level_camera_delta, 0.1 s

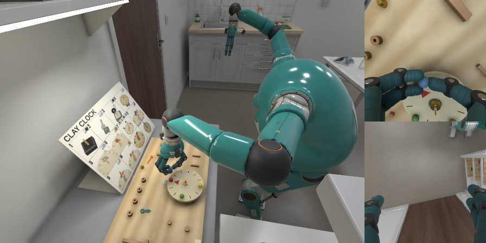R 312 382 1286, 0 100 0, -37 0 -93, 126, tips 0 -75 146, 12 74 147, -12 74 147. L -57 579 455, -8 99 -5, 86 10 51, 5, tips 0 12 129, 12 -10 130, -12 -10 131. Base. Camera 645, -2 61 80, 100 3 0

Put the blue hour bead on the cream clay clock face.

R500500500 L542500504500502499495t500498499i500502499m500502499 B500500500
